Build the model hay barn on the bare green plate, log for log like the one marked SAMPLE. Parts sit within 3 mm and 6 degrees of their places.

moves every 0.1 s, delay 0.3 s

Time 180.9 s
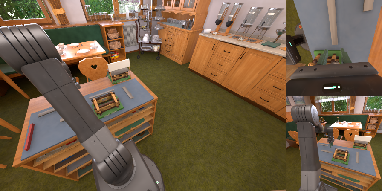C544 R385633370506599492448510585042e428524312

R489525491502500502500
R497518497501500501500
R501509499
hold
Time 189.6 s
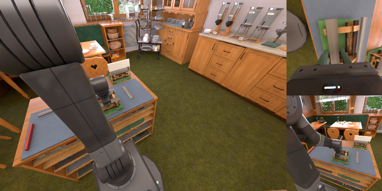C544 R437631367482594530452465580042e467509285

R446499500495499498500
R444507503495499498500
R444509503496500498500
R445509503496500498500
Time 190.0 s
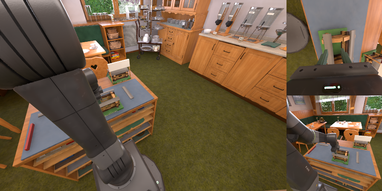C544 R421623365485595526450470581042e463510287

R445509504495499498500
R445510504495499498500
R445510503496499498500
R446509503496499498500
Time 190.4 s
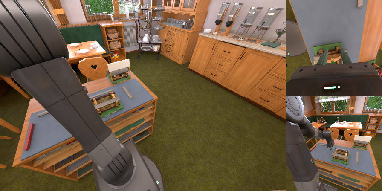C544 R398627366489597520449477583042e447514298

R446508503495499498500
R446508503495499498500
R446508503496500498500
R446508503496500498500
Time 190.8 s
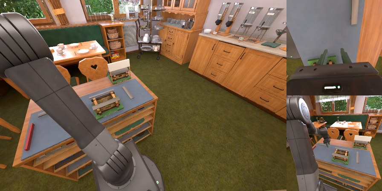C544 R374631368492599513447485584042e429522306

R446509503496499498500
R446511504496499498500
R448513503496499498500
R455519503497500498500
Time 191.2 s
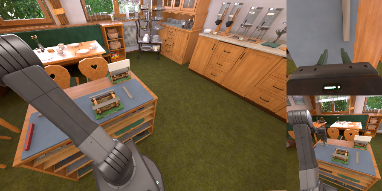C544 R350635369496600506446493584042e411534312

R465524503498500499500
R480523501
R493518500
R500509500
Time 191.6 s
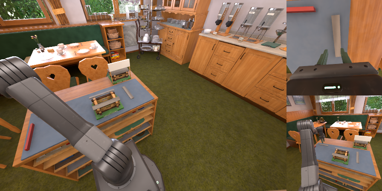C544 R329642371501600501445500584042e396551317

hold
hold
hold
hold
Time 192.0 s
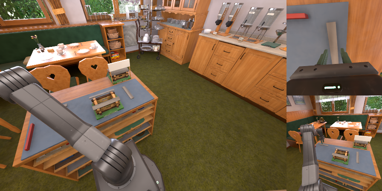C544 R326649371500600500445500584042e393555318

R502498500
hold
R502498500
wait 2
R503506499
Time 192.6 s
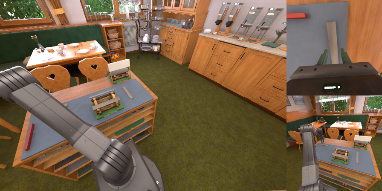C544 R326649371500600500445500584042e393554318

R504513499
R503517499
R502517500
R502514500499499500500
R502509500
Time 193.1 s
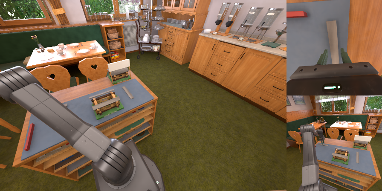C544 R327653371500600500445500584042e393555319

R501503500
R501500499
R501499499501500501483
hold
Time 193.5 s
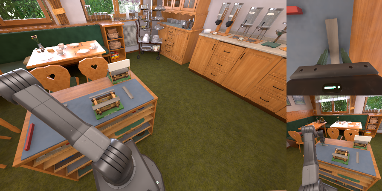C544 R327658371500600499444501583042e392558319

R501499500500500500500
R501499500
hold
hold
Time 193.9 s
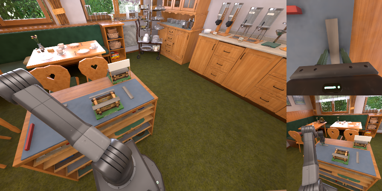C544 R327658371500600500444500583042e392557319

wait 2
R503488500500500500490
R507477501
R519468503499500500500
R533468504497501498500
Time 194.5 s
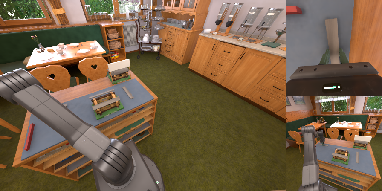C544 R327657371500600500444500583031e392557319

R543470506496501498500
R548476507496501497500
R550480507496501497500
R551483507496500496500
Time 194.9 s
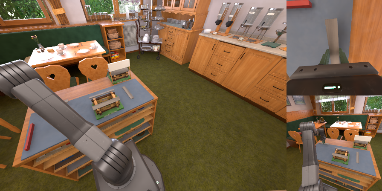C544 R339644373501600496445504584031e401546319

R551483508495500497500
R551483508495501497500
R551483508496501497500
R551483507496500496500
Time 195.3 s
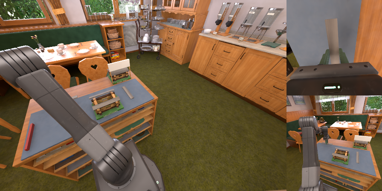C544 R360636376506599490446511583031e413537321

R551483507496500496500
R551483507495501497500
R551482507495501497500
R551483507496501497500
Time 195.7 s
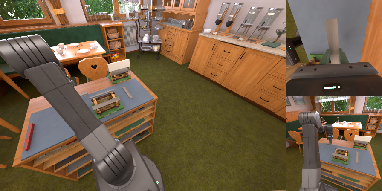C544 R382629379510598484447519583031e425530321

R550483507496501497500
R551485507496500497500
R552489506496500497500
R551495503496501497500
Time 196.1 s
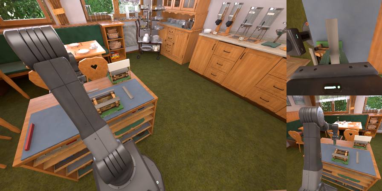C544 R403622382513596477450527582031e435525322

R543507499497501497500
R532518495498500498500
R519519494
R509515495
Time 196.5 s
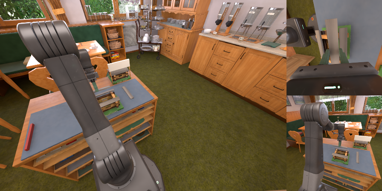C544 R424621384516594471452533581031e443523323

R503508496
hold
hold
hold
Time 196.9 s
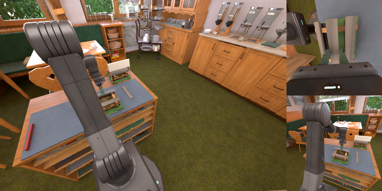C544 R429628382517594470452534581031e444524324

hold
hold
R499500499
hold
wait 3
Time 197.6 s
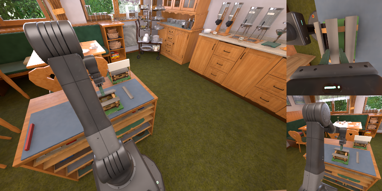C544 R429628382517594471452534581031e444524324

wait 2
R500501499
R500502499
R500504499500499500500
R500504499
R500503499500500500500
R500502499
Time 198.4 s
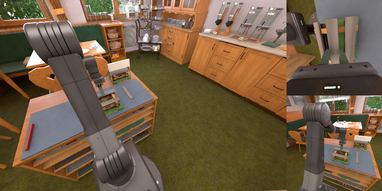C544 R429629382517594471452534581031e443524325

hold
hold
R501500500500500500511
hold
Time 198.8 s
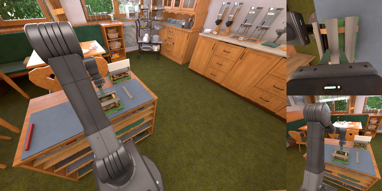C544 R429630382518594471451534580031e443524325

hold
hold
hold
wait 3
R500499499
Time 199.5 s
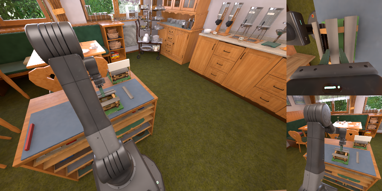C544 R429630382518594471451534580031e443524326

hold
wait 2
R500498500506500504500
R499496501511500507500
R499496501513500508500
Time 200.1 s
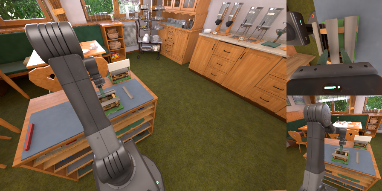C544 R429630382518594470451534580042e443524325

R498498502512500507500
R498499504510500506500
R497499505509500505500
R497501505505500503500
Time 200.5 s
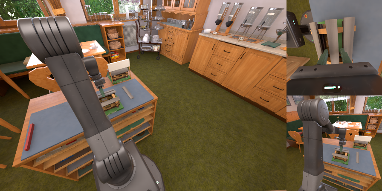C544 R428629383509598485449518584042e448519318

R497501504
R498502504
R498501502
R499500501
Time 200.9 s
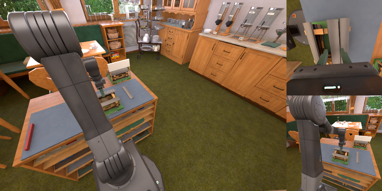C544 R427629385503600495448506585042e449518316

hold
R500500500
hold
hold
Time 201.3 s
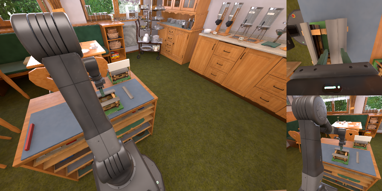C544 R426630386503600494448506585042e448519317

hold
R503488501501501500500
R506478504501504500500
R511480509500510501500
R515488513500515501500
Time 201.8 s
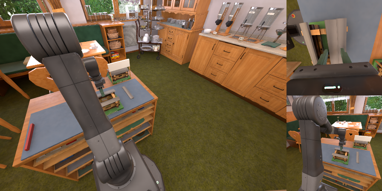C544 R426630386503600494448506585042e449519316

R517494515501518500500
R517497514501519500500
R516500514501519500500
R516501514501519500500
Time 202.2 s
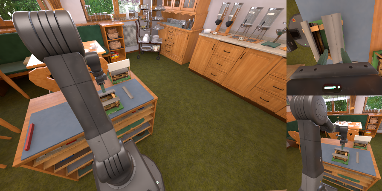C544 R431623391501600495463505593042e452518317

R516502514501519500500
R516502514501519500500
R516503513501518500500
R516503513501518500500
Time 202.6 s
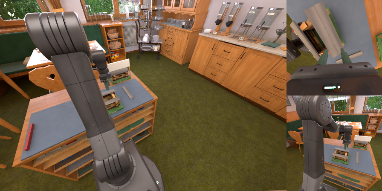C544 R438623397500600496491504600042e454519321

R516503514501519499500
R516503514501519499500
R516502513501519500500
R516502513501518500500
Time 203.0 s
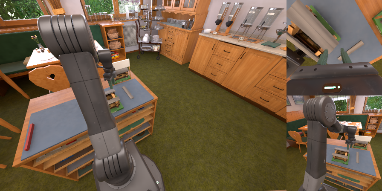C544 R445624404499600497519503598042e455521325

R516503513501518499500
R516504513501519499500
R516505513501519500500
R516506513501519500500
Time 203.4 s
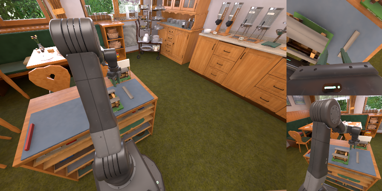C544 R452626410499600498545502589042e457523330

R515507513500518499500
R515509512500518499500
R515515512501518500500
R515523512501516500500
